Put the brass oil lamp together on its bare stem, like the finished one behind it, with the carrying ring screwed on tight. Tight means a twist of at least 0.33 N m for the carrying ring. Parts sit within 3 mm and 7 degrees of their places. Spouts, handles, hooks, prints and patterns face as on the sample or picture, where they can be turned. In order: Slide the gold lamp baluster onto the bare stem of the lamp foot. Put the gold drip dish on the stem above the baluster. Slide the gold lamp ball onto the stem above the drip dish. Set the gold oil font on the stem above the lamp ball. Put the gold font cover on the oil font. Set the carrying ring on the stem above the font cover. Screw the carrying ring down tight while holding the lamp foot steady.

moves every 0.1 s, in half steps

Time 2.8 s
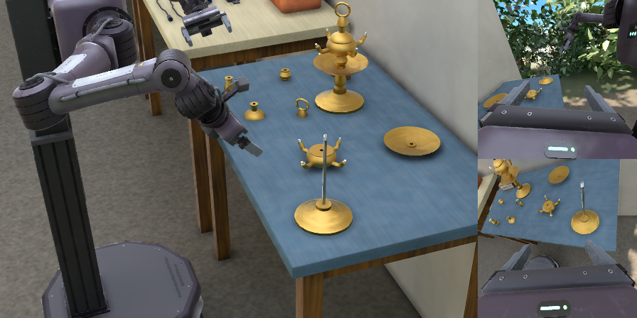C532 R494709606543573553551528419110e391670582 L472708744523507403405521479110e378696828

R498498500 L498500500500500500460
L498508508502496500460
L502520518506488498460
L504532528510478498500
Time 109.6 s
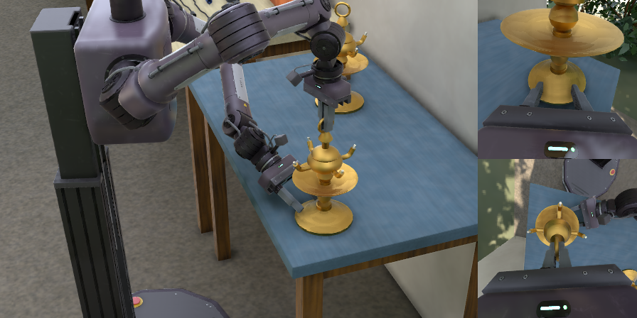C532 R541712613500600500449500586006e493626557 L533770621565549442433500426056e484711734

R498500498500554500500
R498500498500554500500e502502502
R498500498500554500500e498492506
R498500498500550500540
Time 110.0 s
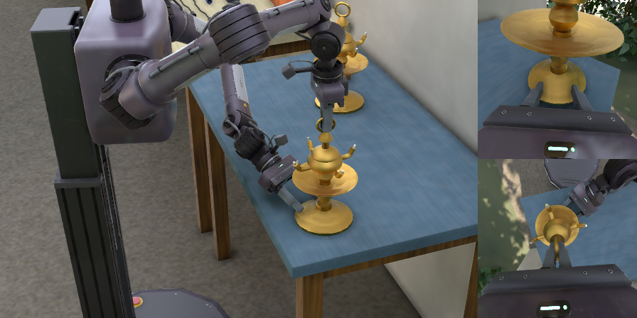C532 R541712613500600500488500599006e494626557 L533770621565549442433500426056e484711734

R498500498500536500540
R498500498500520500540
R498500498500508500540
R498500500500502500540
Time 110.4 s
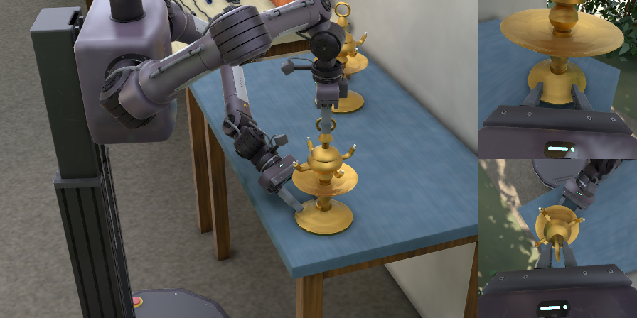C532 R541712613500600500507500600028e494627556 L533770621565549442433500426056e484711734

R500500500500500500529
hold
hold
hold
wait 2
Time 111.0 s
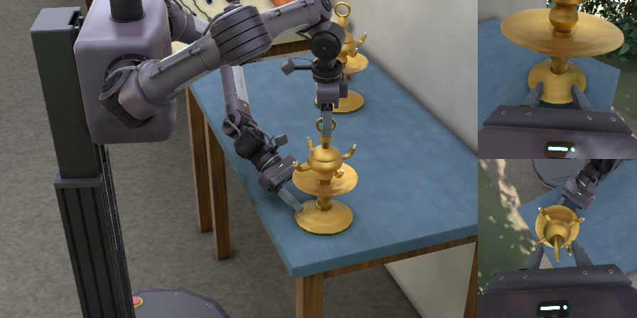C532 R541712613500600500507500600057e494627557 L533770621565549442433500426056e484711734

R498498498500474500500
R498498498500448500500e492488508
R498500498500424500500
R498500498500408500500
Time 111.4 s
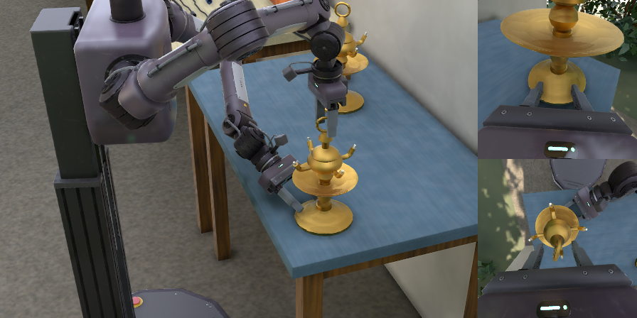C532 R541712613500600500463500593057e493625558 L533770621565549442433500426056e484711734

R500500498500402500500e490480512
R500498498500400500500
R498498498500400500500e488478516
R498500498500400500500
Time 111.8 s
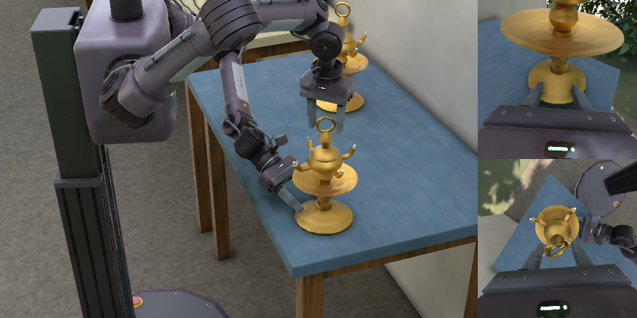C532 R541712613500600500409500541057e490621560 L533770621565549442433500426056e484711734

R500500498500400500500e496494508
R500500498500400500500
R498500498500400500500e502502500
R498498500500398500500
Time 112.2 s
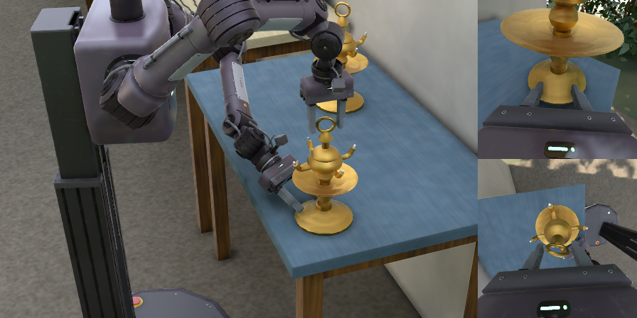C532 R541712613500600500406500466057e489619561 L533770621565549442433500426056e484711734

R498500498500400500500e504502502
R500500498500400500500
R500500498500400500500e502502502
R498498500500402500500e504506498
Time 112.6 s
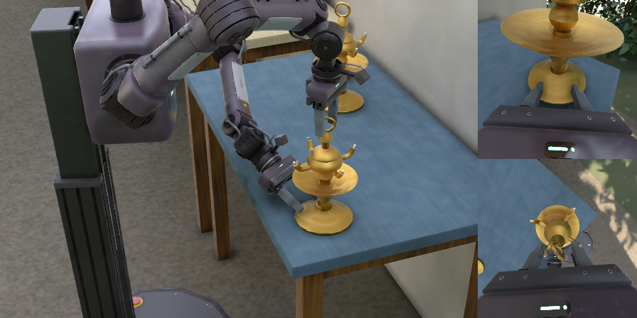C532 R541712613500600500455500411057e489619562 L533770621565549442433500426056e484711734

R498500498500420500500e506508496
R500500498500442500460
R498500498500464500460
R498498498500482500460
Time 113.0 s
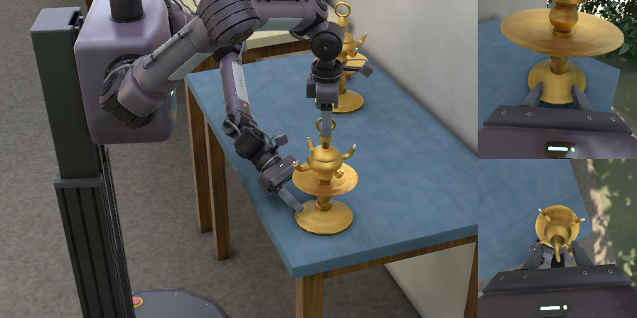C532 R541712613500600500493500400057e489619561 L533770621565549442433500426056e484711734

hold
R500500498500498500460
R500502498500500500460
hold
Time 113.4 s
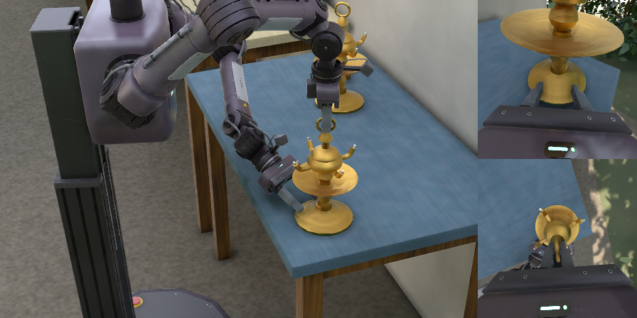C532 R541712613500600499494499400007e489619562 L533770621565549442433500426056e484711734

hold
hold
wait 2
R498498500500522500500
R498498500500546500500
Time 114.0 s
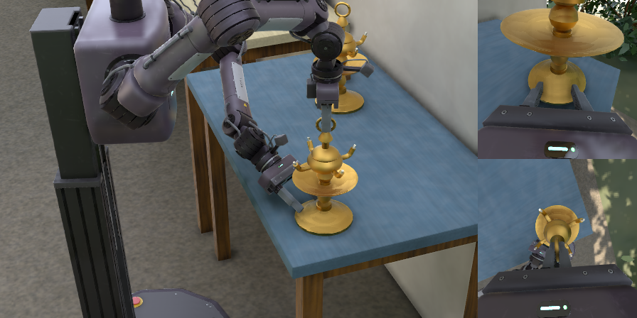C532 R541712613500600500487500401006e489619561 L533770621565549442433500426056e484711734

R498498500500554500500
R498498500500554500500
R498498500500554500500
R498498500500554500500e506510496
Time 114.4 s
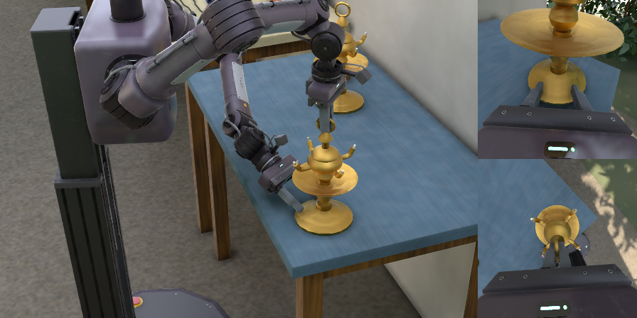C532 R541712613500600500449500414006e491622559 L533770621565549442433500426056e484711734

R498498500500554500500
R498500500500554500500
R498500500500554500500
R498500500500554500500
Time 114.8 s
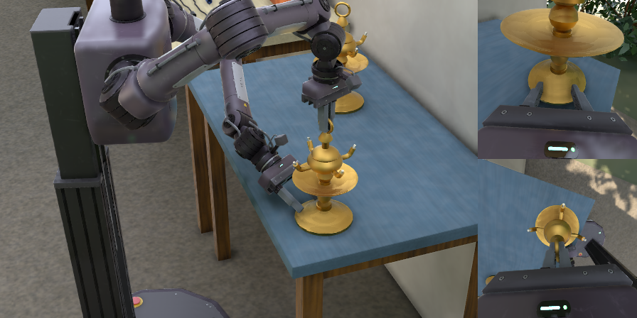C532 R541712613500600500418500442006e493625558 L533770621565549442433500426056e484711734

R498498500500554500500e506508498
R498498500500554500500
R500500500500554500500e504504500
R500500500500552500500e498494506
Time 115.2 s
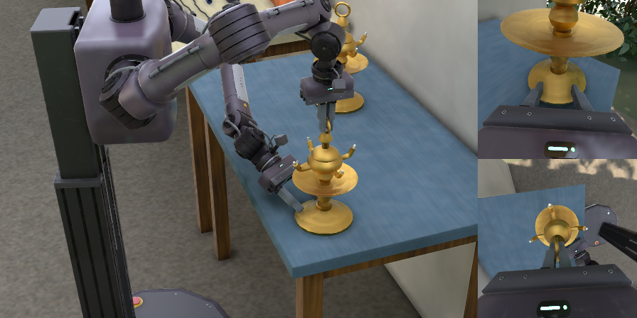C532 R541712613500600500402500480006e494626557 L533770621565549442433500426056e484711734

R500500500500552498500
R500500500500554498500
R500500500500554500500e504506500
R500500500500554500500e498496504
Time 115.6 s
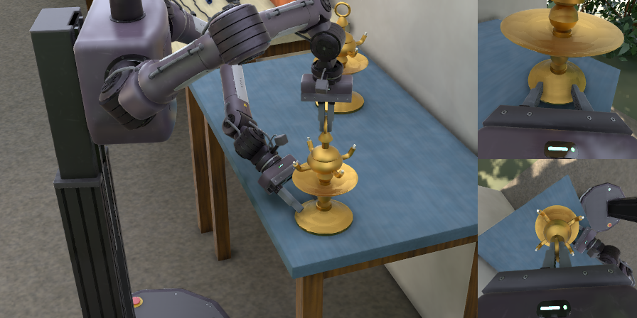C532 R541712613500600500402500520006e494627557 L533770621565549442433500426056e484711734

R500500500500554500500e498494506
R500500500500554500500
R500500500500554500500
R500498500500554500500e500500504
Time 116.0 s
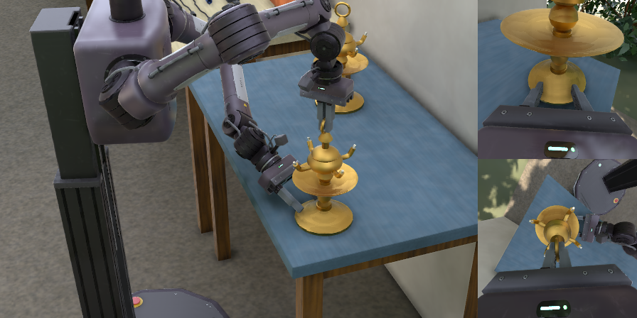C532 R541712613500600500419500558006e494627557 L533770621565549442433500426056e484711734

R500500500500554500500e496490508
R500500500500554500500
R500500500500554500500
R500500500500554500500e504508500
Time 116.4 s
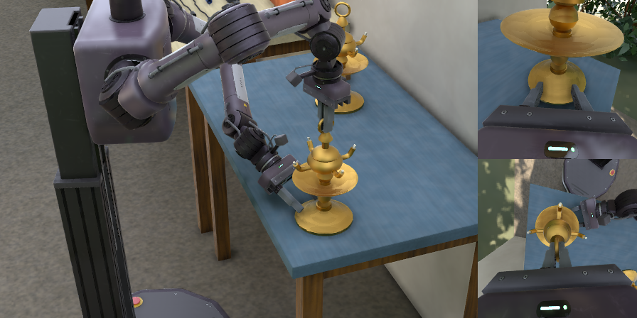C532 R541712613500600500449500586006e494627557 L533770621565549442433500426056e484711734

R500498500500554500500e498494506
R500498500500554500500
R500500500500554500500e502502502
R500500500500550500540
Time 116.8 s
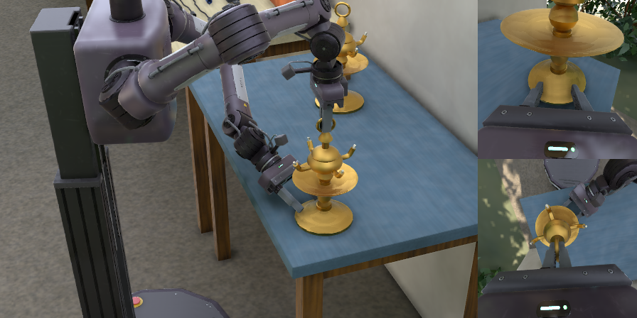C532 R541712613500600500488500599006e494626557 L533770621565549442433500426056e484711734

R500498498500536500540
R500498498500520500540
R500498498500508500540
R500500498500502500540
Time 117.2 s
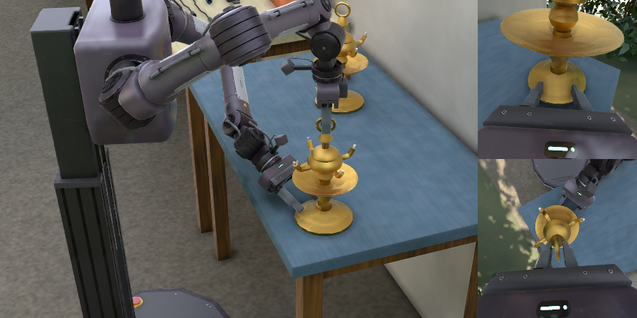C532 R541712613500600500507500600029e494627556 L533770621565549442433500426056e484711734

R500500498500500500528
R498500498
hold
hold
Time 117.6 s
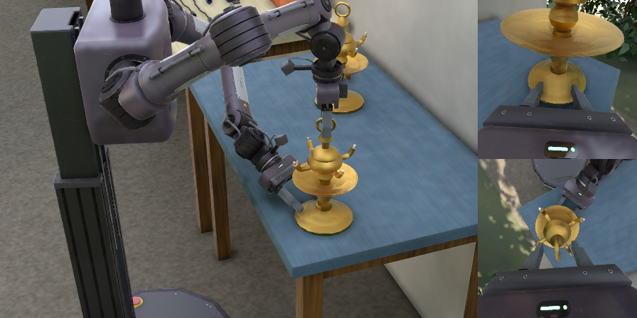C532 R541712613500600500507500600057e494627556 L533770621565549442433500426056e484711734

hold
hold
R500500500500476500500
R500500500500448500500
R498500498500424500500e492484510
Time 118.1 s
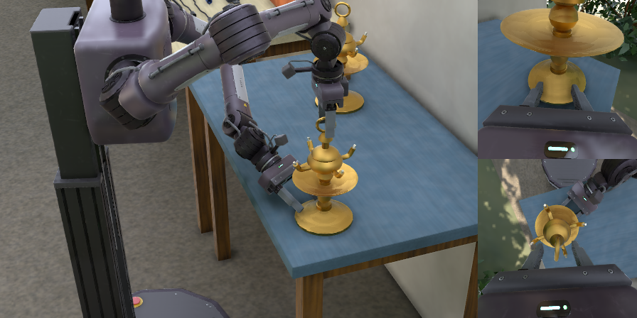C532 R541712613500600500480500598057e494627557 L533770621565549442433500426056e484711734

R498500498500408500500
R498498498500400500500
R498498498500398500500e488480514
R500500498500400500500
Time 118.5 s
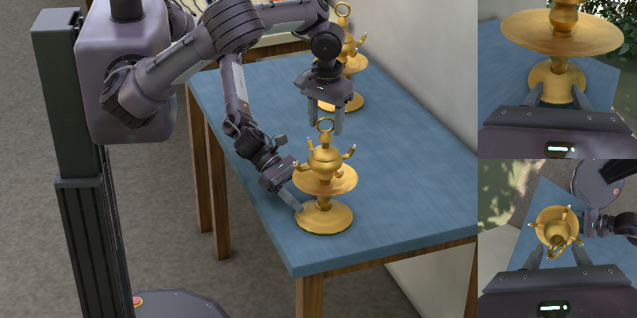C532 R541712613500600500418500557057e491622559 L533770621565549442433500426056e484711734

R500500498500400500500e488478516
R498500498500400500500e494486510
R498498498500400500500
R500500498500400500500e500502502
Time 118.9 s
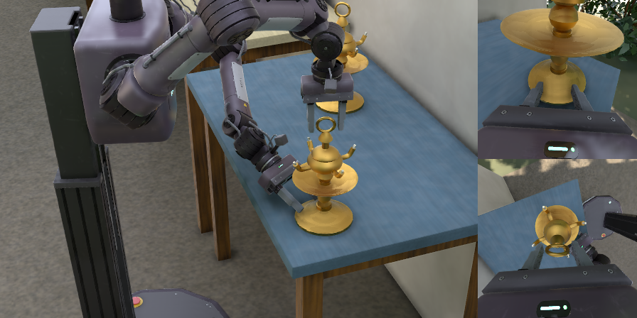C532 R541712613500600500401500485057e489619561 L533770621565549442433500426056e484711734

R500500500500400500500
R498500498500398500500e504506498
R498498498500398500500
R498500498500400500500e504502500
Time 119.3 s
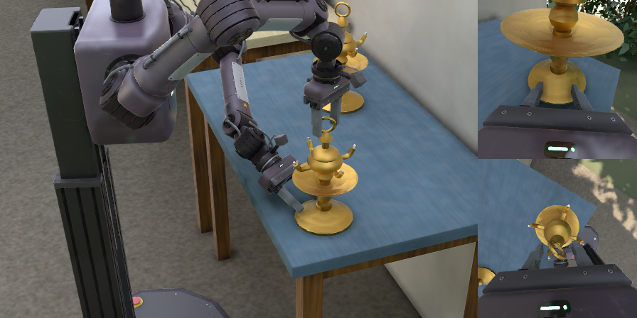C532 R541712613500600499440499420057e489619561 L533770621565549442433500426056e484711734

R498500500500404500500
R500500498502422500500e504506498
R500498498502442500460
R498500498500464500460
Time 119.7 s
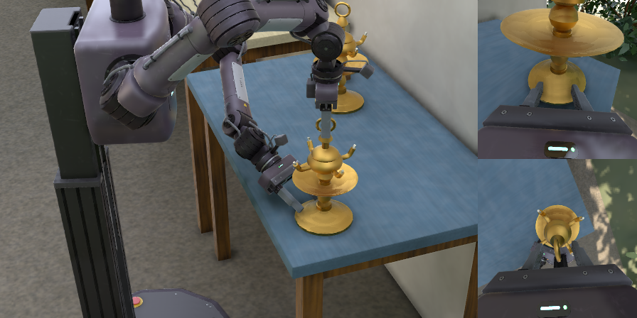C532 R541712613500600500489500401057e489619561 L533770621565549442433500426056e484711734

R498500500500480500460
R498500500500492500500
R500500498500498500460
R500500496500500500463
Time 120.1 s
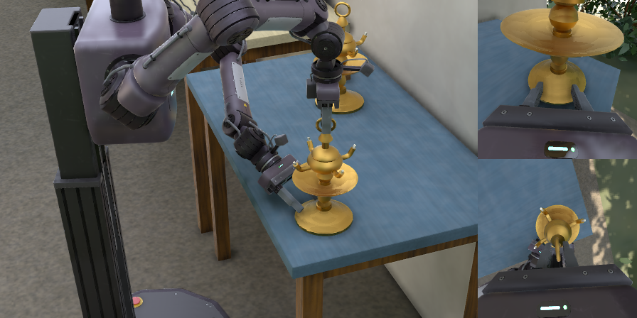C532 R541712614500600500496500400023e489619562 L533770621565549442433500426056e484711734

hold
hold
hold
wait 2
R498500500500524500500
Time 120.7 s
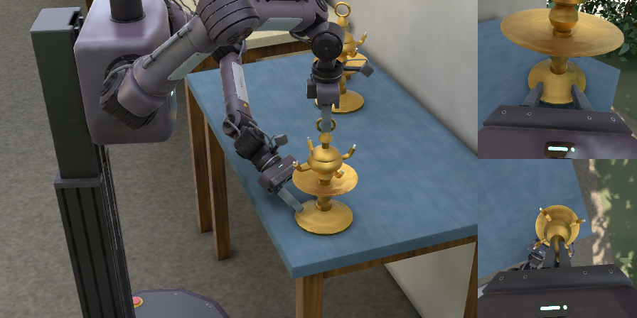C532 R541712613500600500493500400006e489619562 L533770621565549442433500426056e484711734

R498500500500548500500
R498500500500554500500
R498500500500554500500
R498500500500554500500
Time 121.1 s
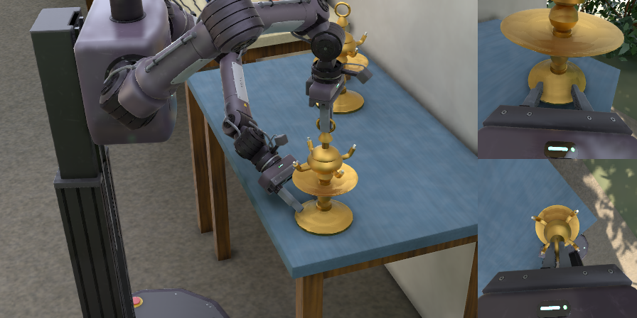C532 R541712613500600500454500411006e491621560 L533770621565549442433500426056e484711734

R498500500500554500500
R498500500500554500500
R498500500500554500500
R498500500500554500500
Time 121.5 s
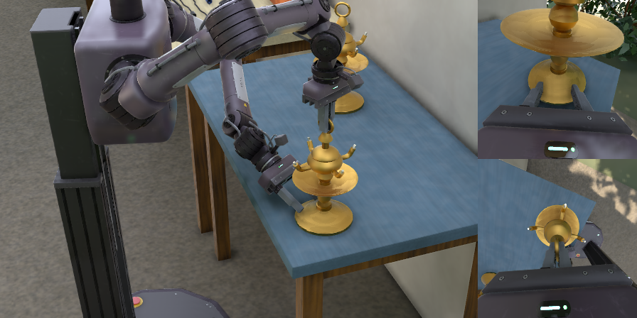C532 R541712613500600500422500438006e492624558 L533770621565549442433500426056e484711734

R498500500500554500500
R498500500500554500500
R498500500500554500500e506506500
R498500500500554500500
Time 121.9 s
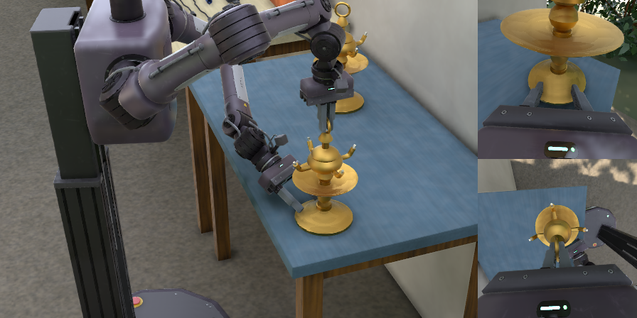C532 R541712613500600500405500469006e494627557 L533770621565549442433500426056e484711734

R500500500500554500500e498494506
R500500500500554500500
R500500500500554500500
R500500500500556500500e502502502
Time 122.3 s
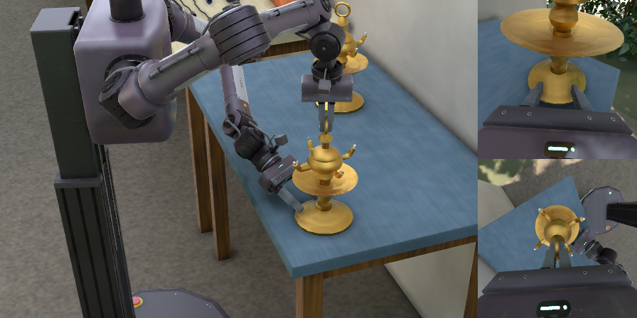C532 R541712613500600500401500514006e494627557 L533770621565549442433500426056e484711734

R500500500500556500500e496490508
R500500500500556500500
R500500500500556500500
R500500500500558500500e504504502
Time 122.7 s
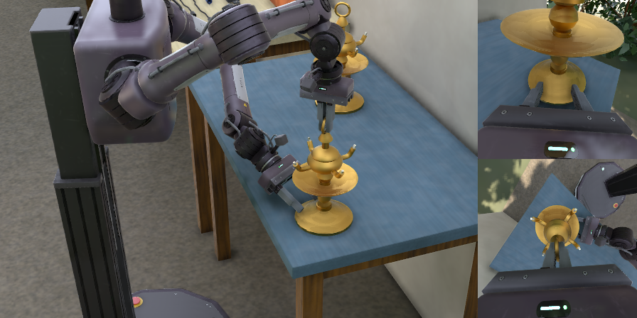C532 R541712613500600500414500552006e494627557 L533770621565549442433500426056e484711734

R500500500500558500500e496492508
R498500500500488500500e504504500 L500500500500500500500
hold
R498500498
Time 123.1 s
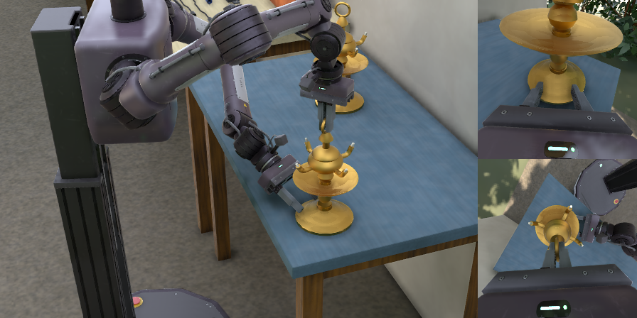C532 R541712613500600500415500552006e494627556 L533771621565549442433501426056e484711734

hold
hold
R496500498500504500500 L500504498
R496500498500508500500 L500508498
R496500498500516500500e498494508 L500510498
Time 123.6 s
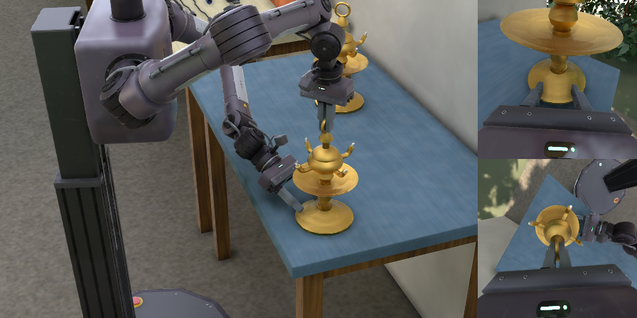C532 R541712613500600500416500555006e494627556 L533771621565548441433500426056e484711734

R498500500500522500500e494488512 L500512500
R498500500500526500500
R500500502500526500500 L502512498
R502500504500524500500
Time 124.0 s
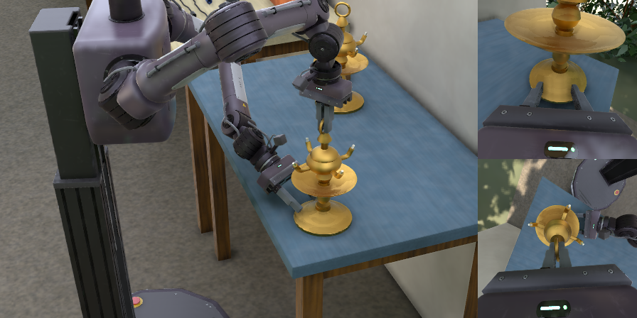C532 R540712613500600500424500565006e493625557 L532771621565548441433499426056e483711735

R504500504500520500500
hold
R504500502500512500500
hold
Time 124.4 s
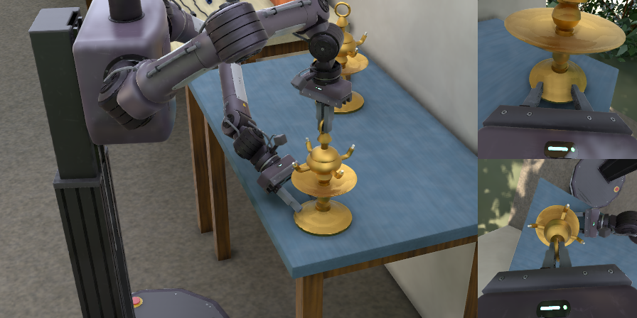C532 R540712613500600500426500568007e493626557 L532771621565548441433499426056e483711735

hold
R500500500500504500500
R498500498500498500513
hold
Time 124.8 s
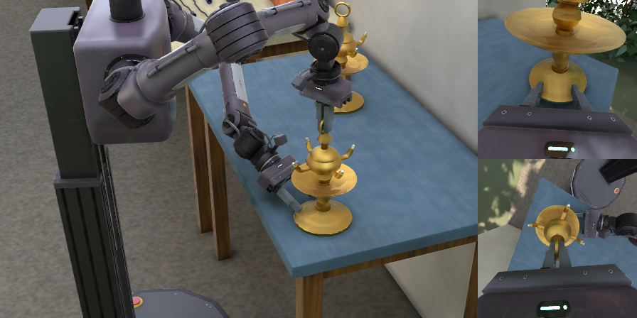C532 R540712613501600500424501566006e493626556 L532771621564548441433499426056e483711735

R496500498500502500500
hold
hold
hold
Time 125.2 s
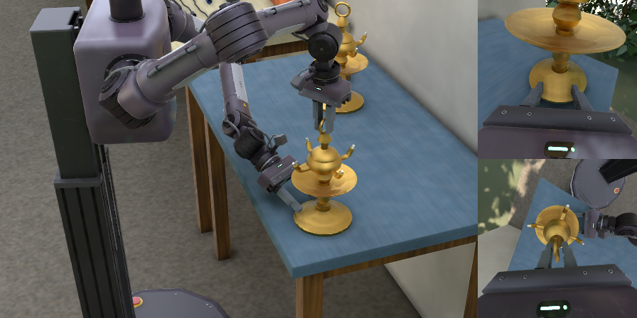C532 R540712613501600500425501566020e493626556 L532771621564548440433499426056e483711735

R500496498500502500540 L504508498
R500486498500500500540 L500496502
R500470498500500500534 L492480508
R494450498e480470508 L474456524
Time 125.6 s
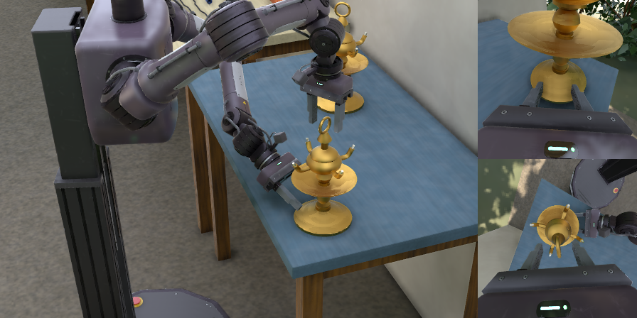C532 R541709612500600500425500567060e492624556 L532769622565549442433500426056e483710736

R484436498e466454512 L454440537
R466440494e462460498 L445440545
R452450487e456468485 L447448543
R442464481e452472477 L462462532
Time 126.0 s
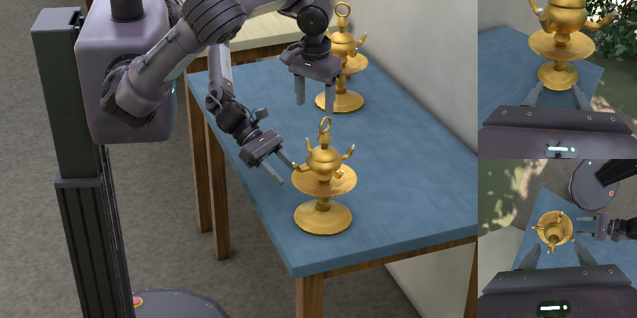C532 R533696611501600500426501567068e483615555 L521756632565549442433500426056e477703747

R440474477e456482469 L476476520
R452484481e470492472 L488488508
R466490488
R484494496
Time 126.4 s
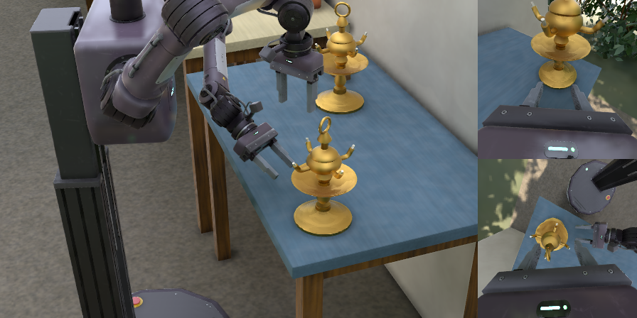C532 R524692607501600500425501567068e475613549 L519754634565549442433500426056e474701750

hold
hold
hold
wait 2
L498500498
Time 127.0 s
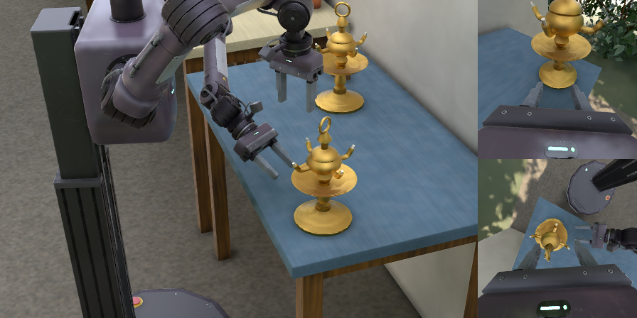C532 R524692607500600499426501567068e475613549 L519754634565549442433500426056e474701750

L498500496
hold
hold
hold
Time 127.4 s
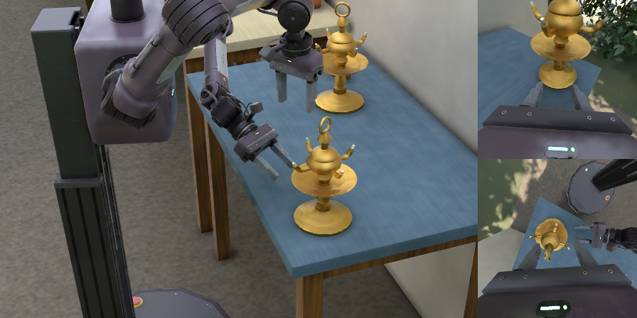C532 R524692607500600499426501567068e475613549 L519754633565549442433500426056e474702750

hold
hold
hold
hold
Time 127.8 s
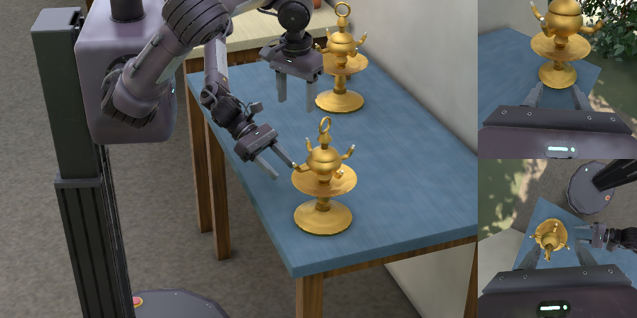C532 R524692607500600499426501567068e475613549 L519754633565549442433500426056e474702750

hold
hold
hold
hold
